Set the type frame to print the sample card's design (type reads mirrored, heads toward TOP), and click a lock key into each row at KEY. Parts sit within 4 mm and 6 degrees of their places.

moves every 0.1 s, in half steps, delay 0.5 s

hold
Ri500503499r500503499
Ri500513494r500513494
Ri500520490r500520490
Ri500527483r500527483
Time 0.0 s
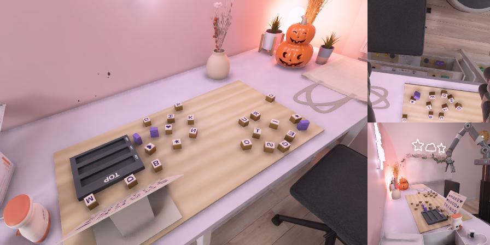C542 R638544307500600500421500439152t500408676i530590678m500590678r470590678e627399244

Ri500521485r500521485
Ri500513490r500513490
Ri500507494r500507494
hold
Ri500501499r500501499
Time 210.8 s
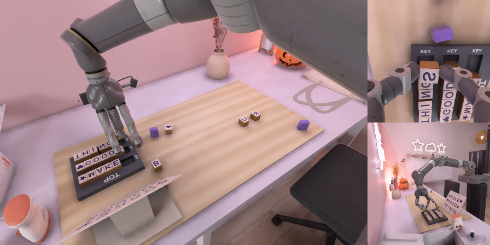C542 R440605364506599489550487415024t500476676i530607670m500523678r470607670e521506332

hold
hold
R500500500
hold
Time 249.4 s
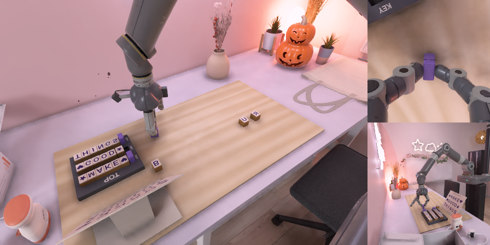C542 R466611372500600497489503599012t500482676i530616664m500517678r470612667e516476321

R471442469500550506500
R460460460501564508500
R460482457502572510500
R460496457503576508500
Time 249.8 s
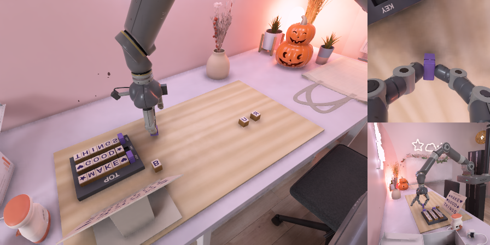C542 R466609372500600497489503599012t500482676i530611667m500517678r470610669e517475320

R459500459503574508500
R457506458505570507500
R460512460506564505500
R468522467506546502500
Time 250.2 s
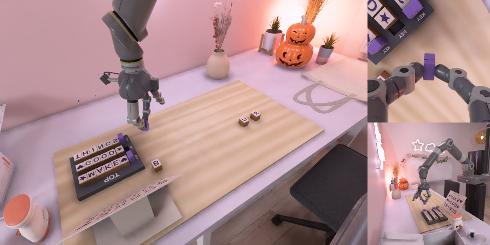C542 R460597365494600498528503596012t500482676i530608669m500517678r470611668e518466313

R480526477504526501500
R491518492
R498506499502502501500
hold
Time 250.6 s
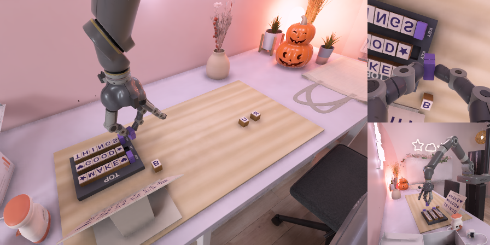C542 R451597356490599506574504567012t500482676i530608669m500517678r470611668e510462301

hold
R500510500501498498500
R497520500504498495500
R496520499
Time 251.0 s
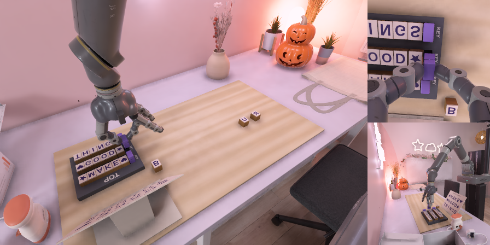C542 R447602353490599510585503553012t500482676i530608669m500517678r470611668e503464295

R496512499
R498508499
R495506496
R495504496
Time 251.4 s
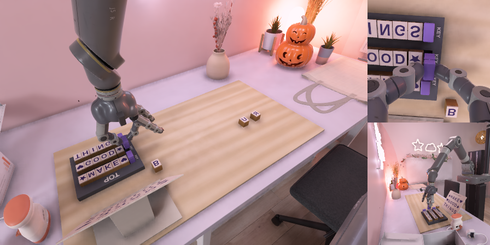C542 R447603352491599511585502553012t500482676i530608669m500517678r470611668e503464295

R500502500
R503502500
R503504497
R503504497498500499500
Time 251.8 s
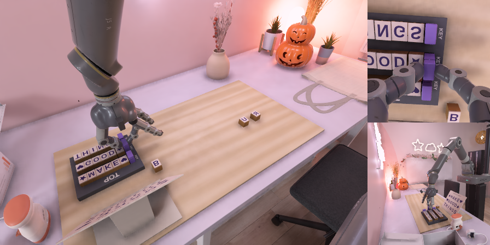C542 R446606352492599512585500553012t500482676i530608669m500517678r470611668e500467294

R500502500496500499500
R498504506490500494500
R495506509482502490500
R495506509482500490500
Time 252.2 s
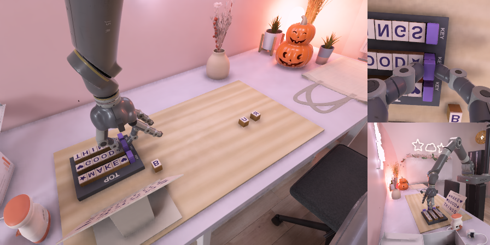C542 R446607352492599512585500553012t500482676i530608669m500517678r470611668e500467294

R496504507488500492500
R497502503493500496500
hold
hold
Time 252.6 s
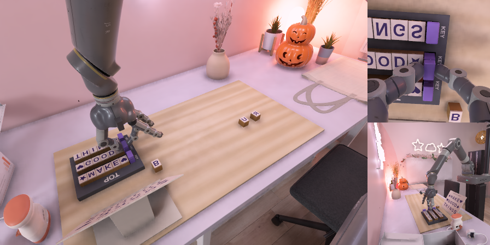C542 R446608352495600507585500553012t500482676i530608669m500517678r470611668e499469296

hold
Rt500502499m500497499r500502499
Rt500501500m500499500r500501500
Rt500498500m500501500
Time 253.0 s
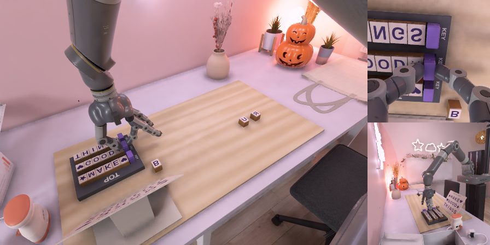C542 R445608353500600498585501553012t500482676i530608669m500517678r470611668e498475301

Rt500497500m500502500
Rt500496500m500503499
Rt500496500
Rt500496501
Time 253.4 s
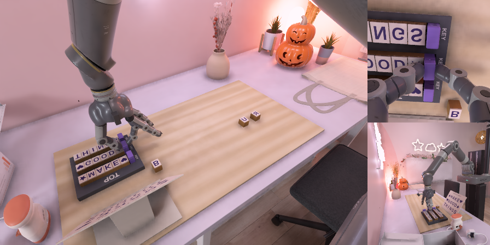C542 R445608353500600498585501553012t500482676i530608669m500518679r470612668e498475301

hold
R500498500t500497501
R500492500t500497500
R500484500i500501499
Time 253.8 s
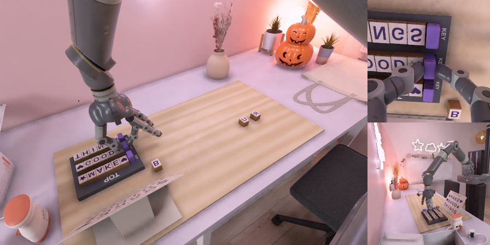C542 R445608353500600498585501553017t500480676i530608669m500520678r470611668e498475301

R502478501t500499500i500509494m500499500r500507494
R498480499501500498500t500501500i500512492r500511492
R493486496i500512492
R487492491504502498500i500508494r500507495
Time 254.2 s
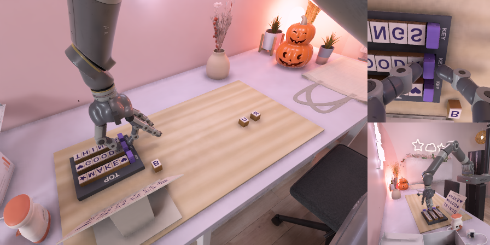C542 R445608353500600498585501553020t500478676i530608669m500522678r470611669e498475301

R484498488i500504496r500505496
R488506489503500497500r500505495
R495516496501500498500i500502498
R500520500r500503497
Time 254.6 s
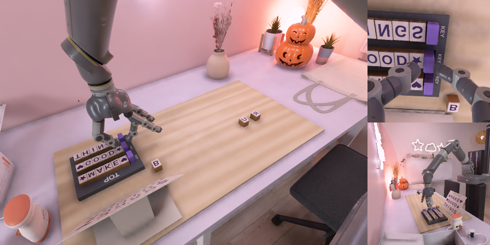C542 R445604353500600499585500553021t500477676i530618663m500521678r470615665e498472299

R503520503
R503520500
R500518500
Rm500504504
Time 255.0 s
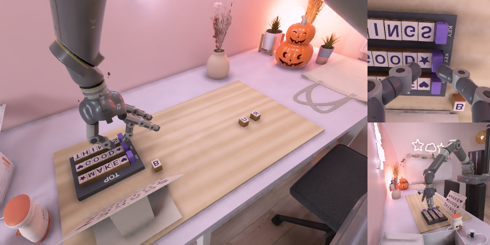C542 R442604351502600501585498552020t500477676i530623658m500521678r470622659e496473297

Rm500505504
hold
Rm500506505
hold
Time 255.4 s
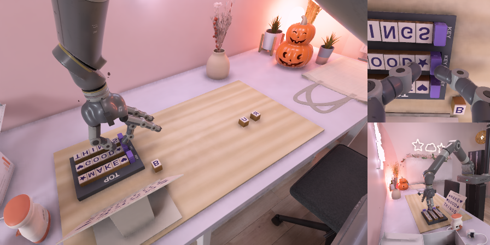C542 R442606351502600502585498552017t500477676i530624657m500518675r470624657e496474297

R500500497m500506505
R501470496
R509434492t500492500m500515502
R519402485t500490500m500510499e542436476
R531396474m500505497e552426468
R544404464m500500498
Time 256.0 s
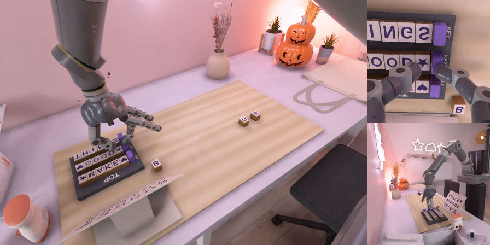C542 R442605351502600502585497552019t500477676i530624657m500519678r470624657e495474297

R556418454
R566434446
R562452448
R550470458
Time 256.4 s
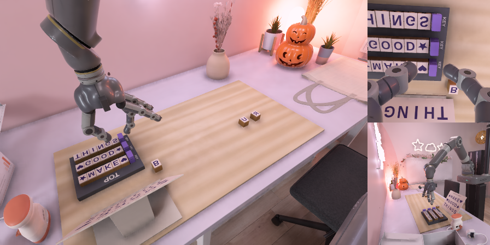C542 R445590348501600502585498552038t500470676i530624657m500532680r470624657e501465293

R534486474
R515496489
hold
hold
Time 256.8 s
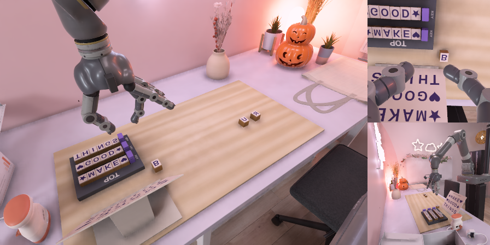C542 R458573338500600502585499552040t500467676i530624657m500531679r470624657e515449283

hold
hold
hold
hold
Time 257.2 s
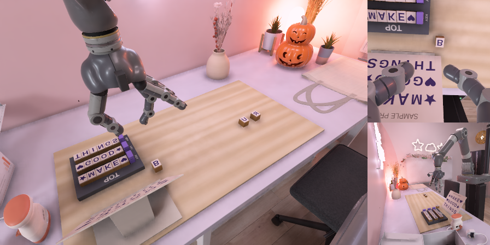C542 R464570334501600501585498552040t500467676i530624657m500531679r470624657e522443278

hold
hold
hold
hold
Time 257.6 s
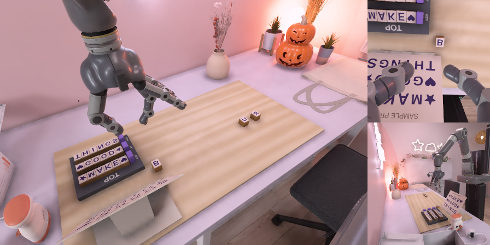C542 R464570334501600501585498552040t500467676i530624657m500531679r470624657e521443278

hold
hold
hold
hold
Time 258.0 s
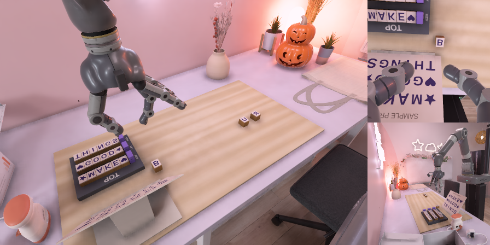C542 R464571334501600501585498552040t500467676i530624657m500531679r470624657e521443278

done
